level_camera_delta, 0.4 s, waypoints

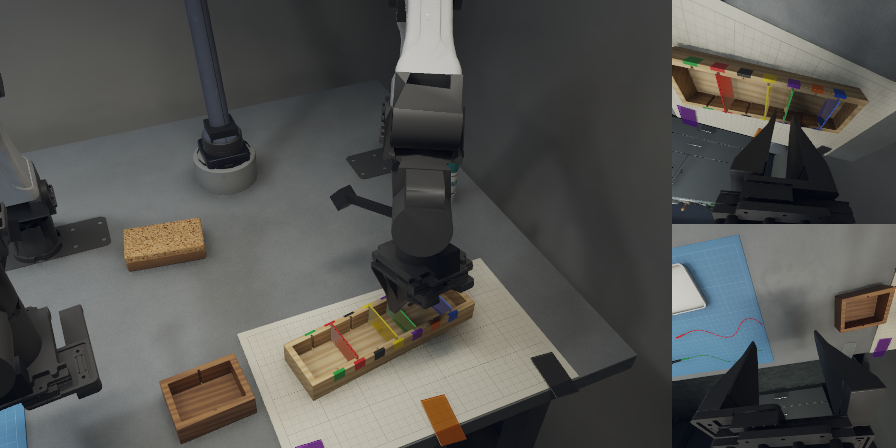R -293 541 391, 4 100 2, 90 -5 43, 75. L 81 600 544, 9 97 -21, 85 4 52, 20. Camera 656, 0 66 75, 100 0 0

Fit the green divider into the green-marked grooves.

R500500500 L500525504507500499500
